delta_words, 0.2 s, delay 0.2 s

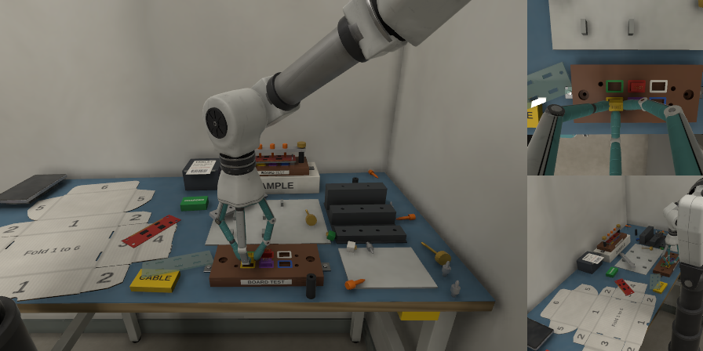R -47 393 476, 1 100 6, 85 3 -52, 13, tips 0 -15 199, 15 10 199, -4 3 196. Base. Camera 435, -2 41 91, 100 4 0

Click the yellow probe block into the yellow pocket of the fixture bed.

R left 3 down 5 near 2 tipnear 1 close 13t500511497i489485494m502498499 B500500500
